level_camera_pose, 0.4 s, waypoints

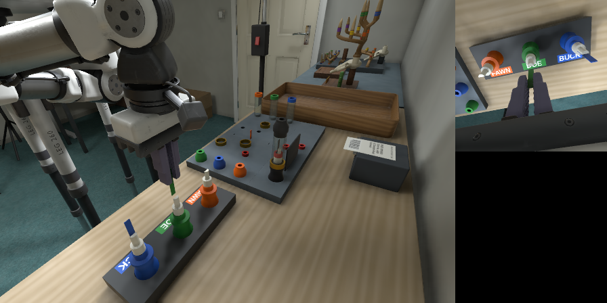R -106 218 282, -5 100 3, -54 0 -84, 8. Camera 387, -2 54 84, 100 4 0
R474555320495600503446500416008

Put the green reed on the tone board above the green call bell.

R474560320495600503446500416008
